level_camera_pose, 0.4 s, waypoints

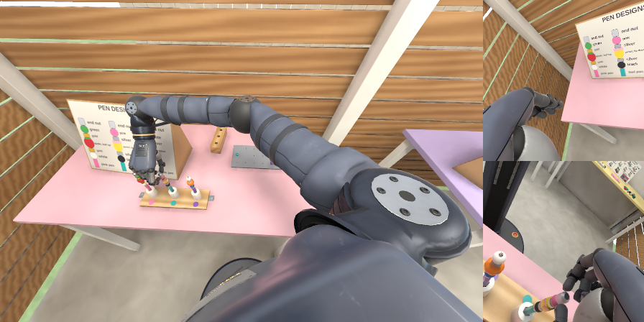R -276 466 298, 0 100 -1, 0 -1 -100, 9, tips 18 30 106, 18 64 108, 6 44 74, -10 40 66, -21 39 59. L -514 182 53, 0 100 0, 56 0 -83, 96, tips 15 12 123, 21 -106 124, 4 -106 125, -13 -107 122, -28 -104 102. Base. Head -34 52. Camera 624, 0 79 62, 100 0 0
R431616325500600499500499400009t500500500i500500500m500500500r500500500l500500500 L372546263500600500556500417096t500500500i500500500m500500500r500500500l500500500 B500500500 E500500

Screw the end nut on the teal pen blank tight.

R431616324500600500556500417009t500499500r500499499
